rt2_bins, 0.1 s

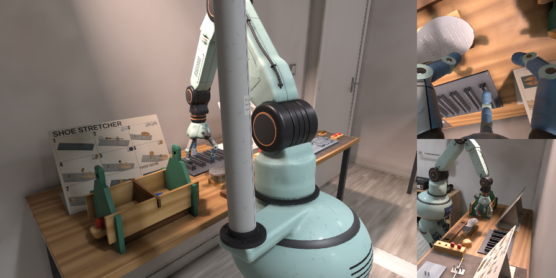R 416 -85 117, 0 0 -100, 75 66 0, 86, tips 0 -51 147, 44 26 147, -44 26 147. Base. Camera -371 536 510, 73 -62 -30, -65 -76 -1

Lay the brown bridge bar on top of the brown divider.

0 128 128 128 128 128 128 100 128 128 128 128 128 128 128 128 128 119 137 121
